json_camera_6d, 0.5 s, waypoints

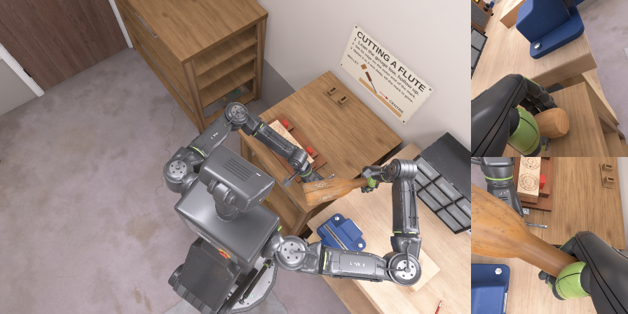R 477 121 1258, -5 76 65, -15 -65 75, 0, tips 14 49 119, 21 44 123, 3 45 123, -12 47 122, -28 48 108. L 319 156 1466, 2 43 90, -80 -54 27, 28, tips -8 -21 121, 22 -62 125, 5 -68 126, -12 -72 122, -28 -64 109. Base. Camera 2278, -2 -42 -91
{"right": {"position": [0.477, 0.121, 1.258], "rotation": [-0.988, 0.059, -0.145, -0.149, -0.647, 0.748], "gripper": 0.000, "thumb": [0.014, 0.049, 0.119], "index": [0.021, 0.044, 0.123], "middle": [0.003, 0.045, 0.123], "ring": [-0.012, 0.047, 0.122], "little": [-0.028, 0.048, 0.108]}, "left": {"position": [0.319, 0.156, 1.466], "rotation": [-0.601, 0.728, -0.329, -0.799, -0.536, 0.273], "gripper": 0.028, "thumb": [-0.008, -0.021, 0.121], "index": [0.022, -0.062, 0.125], "middle": [0.005, -0.068, 0.126], "ring": [-0.012, -0.072, 0.122], "little": [-0.028, -0.064, 0.109]}, "base": [0.000, 0.000, 0.000]}

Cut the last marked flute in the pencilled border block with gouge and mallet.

{"right": {"position": [0.477, 0.120, 1.257], "rotation": [-0.985, 0.049, -0.167, -0.159, -0.648, 0.745], "gripper": 0.000, "thumb": [0.023, 0.079, 0.101], "index": [0.017, 0.012, 0.099], "middle": [0.005, 0.036, 0.117], "ring": [-0.012, 0.047, 0.122], "little": [-0.027, 0.047, 0.108]}, "left": {"position": [0.320, 0.154, 1.467], "rotation": [-0.649, 0.697, -0.304, -0.760, -0.580, 0.293], "gripper": 0.062, "thumb": [0.007, -0.006, 0.123], "index": [0.022, -0.084, 0.125], "middle": [0.005, -0.085, 0.125], "ring": [-0.012, -0.088, 0.121], "little": [-0.028, -0.085, 0.109]}, "base": [0.000, 0.000, 0.000]}
